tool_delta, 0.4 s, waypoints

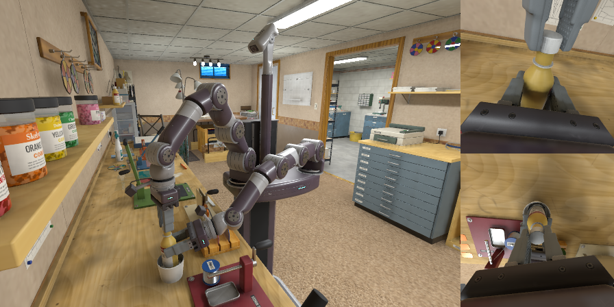R -198 388 624, -1 100 0, -62 0 79, 26. L -198 466 624, -92 26 -29, -30 0 95, 46. Camera 572, 0 25 97, 100 1 0

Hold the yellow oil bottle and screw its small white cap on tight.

R499500511500500500474 L500500500500500500490
